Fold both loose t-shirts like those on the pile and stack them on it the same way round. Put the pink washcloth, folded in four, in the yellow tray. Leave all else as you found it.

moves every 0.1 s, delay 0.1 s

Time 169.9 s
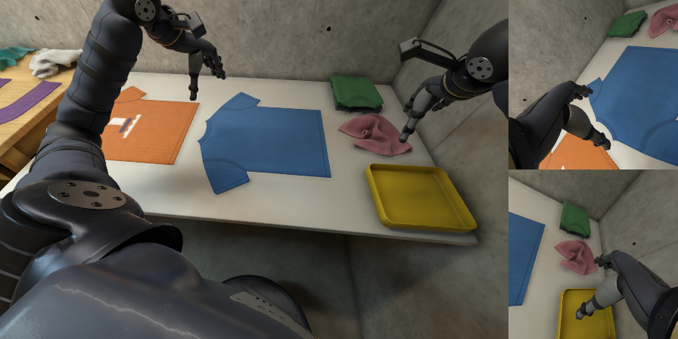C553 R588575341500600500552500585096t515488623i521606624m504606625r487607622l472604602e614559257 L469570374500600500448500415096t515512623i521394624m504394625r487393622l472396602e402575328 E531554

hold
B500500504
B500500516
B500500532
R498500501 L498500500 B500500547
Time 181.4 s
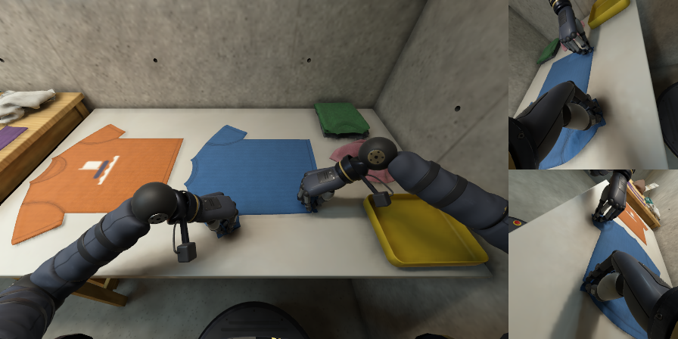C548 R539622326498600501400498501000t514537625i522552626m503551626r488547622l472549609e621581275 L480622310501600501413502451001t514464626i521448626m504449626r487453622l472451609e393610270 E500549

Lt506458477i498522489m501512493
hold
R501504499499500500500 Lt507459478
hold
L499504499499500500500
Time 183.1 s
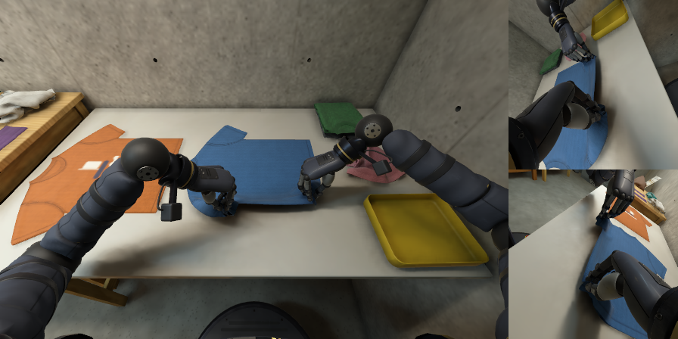C548 R539614331500598482400500501000t515537625i522552626m505552626r488547622l472549609e615580284 L479605319500600500407500464000t515461625i521447626m503450626r488453622l472451609e397603285 E500549

R500494513492500500500 L499485525500507500500
R500494515492500500500 L499484529500508500500
R500494516492500499500 L499484531500509500500
R500494517491499499500 L500485533500509500500
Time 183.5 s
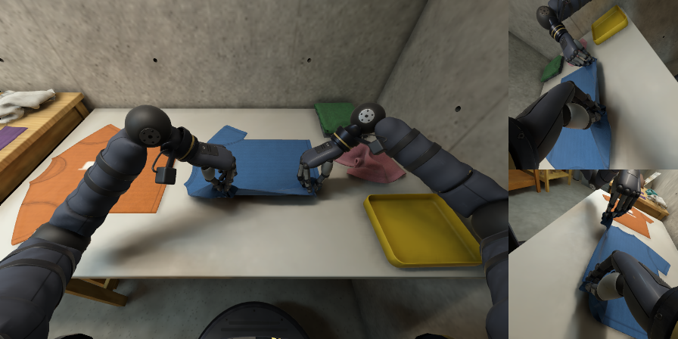C548 R539612336500595470400500501000t515537625i522552626m505552626r488547622l472549609e609580291 L479598331500600500403500476000t515461625i521447626m503450626r488453622l472451609e401597294 E500549

R500495515492500500500 L500487531500508500500
R500497509495500500500 L500493518500505500500
hold
hold
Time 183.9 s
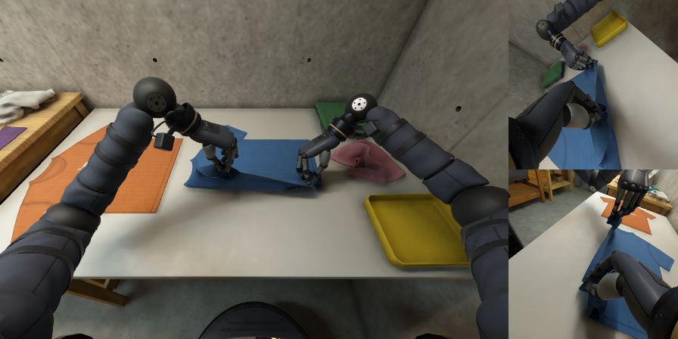C548 R539610340500592462400500501000t515537625i522552626m505552626r488547622l472549609e605579296 L479595339500600499401500484000t515461625i521447626m503450626r488453622l472451609e405593299 E500549

hold
hold
R500501500
hold
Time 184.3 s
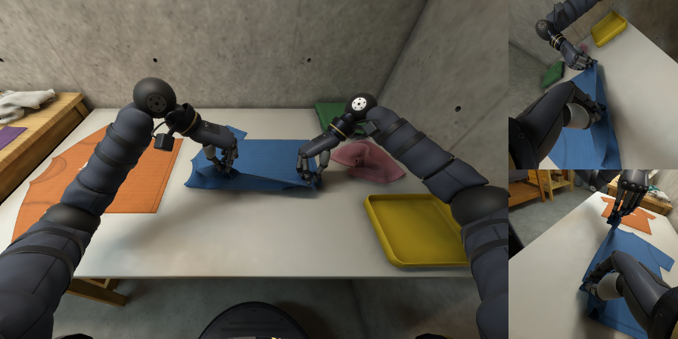C548 R539610340500593462400500501000t515537625i522552626m505552626r488547622l472549609e605579296 L479595339500600500401500483000t515461625i521447626m503450626r488453622l472451609e405593299 E500549

hold
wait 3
L500499500
R500500501 L500500502
R500502506497500500500 L499505513498503500500
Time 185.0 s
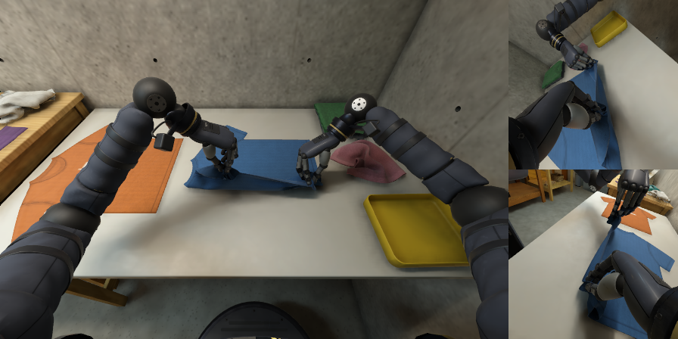C548 R539610340500593462400500501000t515537625i522552626m505552626r488547622l472549609e605579296 L479595340500600500401500483000t515461625i521447626m503450626r488453622l472451609e405593299 E500549

R500504513493500500500 L499511525497507500500
R500506516491500500500 L499515531496508499500
R501506515491500500500 L499516531495508499500
R501506514492500500500 L499516528495508500500
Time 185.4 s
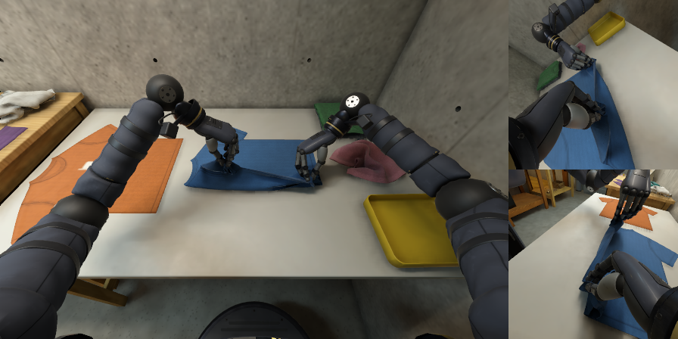C548 R540612346500587452400500501000t515537625i522552626m505552626r488547622l472549609e597579301 L479601351501600493400500494000t515461625i521447626m503450626r488453622l472451609e410591303 E500549

R501505513492500500500 L500515526496507500500
R501506512493500500500 L500517525496506500500
R501506511494500500500 L499518524496506500500
R501506510495500499500 L499519522496506500500
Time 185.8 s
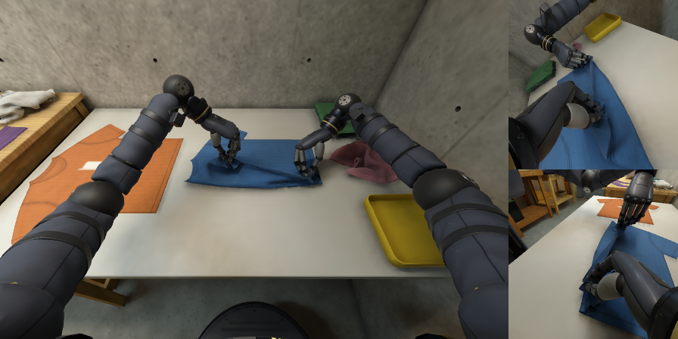C548 R540615351499582442400500501000t515537625i522552626m505552626r488547622l472549609e589578307 L479608362500599486400500504000t515461625i521446626m503450626r488453622l472451609e419587309 E500549

R501506509495500499500 L499520521496506501500
R501506508495500500500 L499521520496505501500
R500506507496499500500 L499520518496504501500
R500504504498499500500 L499514510
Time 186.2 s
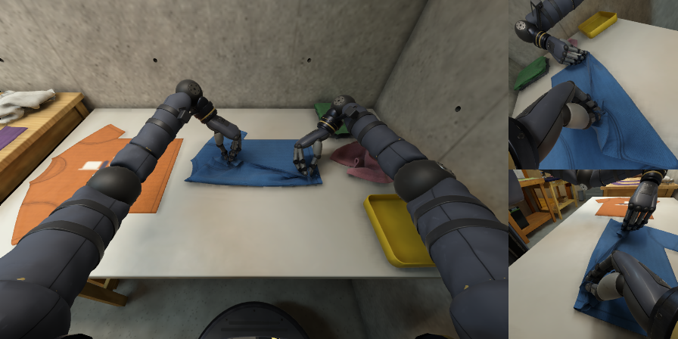C548 R541617354499577436400500501000t515537625i522552626m505552626r488547622l472549609e580576311 L478617370497598479401500512000t515461625i521446626m503450626r488453622l472451609e429581314 E500549

R500501501499500500500 L500505503500501500500
hold
hold
hold
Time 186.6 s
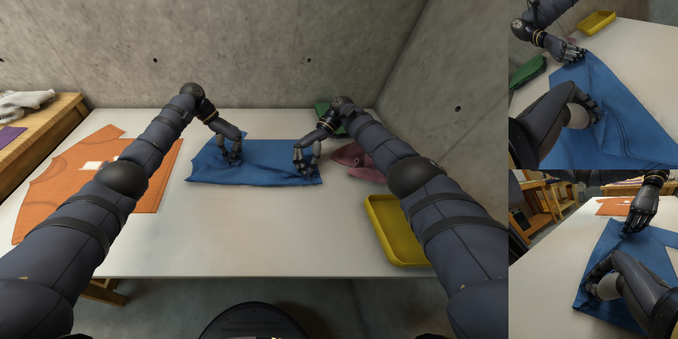C548 R541617355499577436400500501000t515537625i522552626m505552626r488547622l472549609e578576312 L478618371497598479401500513000t515461625i521446626m503450626r488453622l472451609e431580315 E500549

R500497498503500500500 L499490491503498500500
R500494494506500500500 L500480481505496500500
R500492490507500500500 L500476475506495499500
R499493489507500500500e525501489 L500478474506494499500
